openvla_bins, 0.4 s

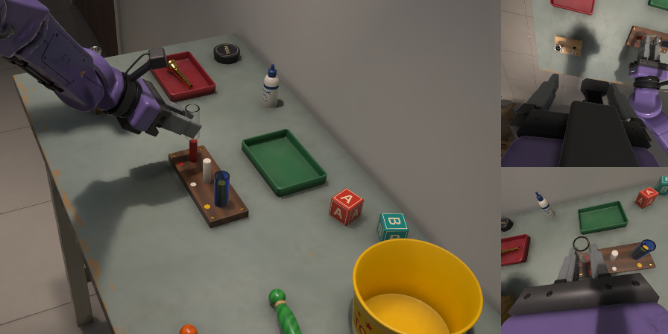R -106 -74 1114, 68 26 68, 44 60 -67, 24. L -269 -314 1094, -5 77 64, 44 59 -67, 94. Camera 762, 5 -77 -64

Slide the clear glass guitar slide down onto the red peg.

128 134 133 128 128 128 43 128 128 128 128 128 128 255
